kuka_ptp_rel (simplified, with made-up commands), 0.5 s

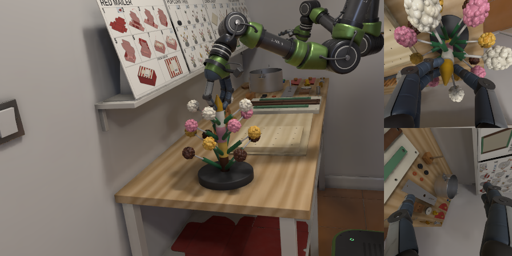R joints 37 -3 129 0 -107 0, 457 -507 308, 68 -52 -52, 41 -32 86, 126, tips 0 -75 146, 12 74 147, -12 74 147. L joints 27 16 102 -18 -83 -141, 542 477 245, 12 -8 -99, 40 92 -2, 15, tips 0 16 144, 12 -16 145, -12 -16 145. Torso joints 799. Base. Camera 191 1496 507, 38 -88 -29, -92 -36 -12

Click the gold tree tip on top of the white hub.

R: PTP_REL {A1 0.25, A2 -0.06, A3 0.07, A4 0.15, A5 0.00, A6 -0.17}
L: PTP_REL {A1 -0.08, A2 0.43, A3 1.55, A4 0.02, A5 -1.83, A6 -0.54}
L: GRIP(0.0)
L: SET_thumb({thumb_x 0.0, thumb_y -2.7, thumb_z -2.8})
L: SET_index({index_x 0.0, index_y -1.1, index_z 0.4})
L: SET_middle({middle_x 0.0, middle_y -2.0, middle_z 1.1})
